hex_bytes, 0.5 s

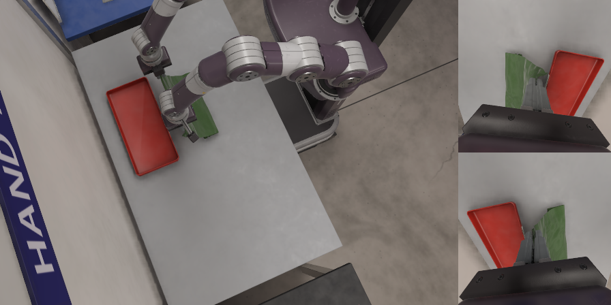R -248 1307 568, 1 100 0, 92 -1 38, 8. L -164 1306 383, 2 100 0, -92 2 -39, 2. Base. Camera 1462, -1 98 22, 100 1 0

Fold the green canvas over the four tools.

80454BBDC8F28087FCED57F6AC8BE96CE7F9807FFF800800800
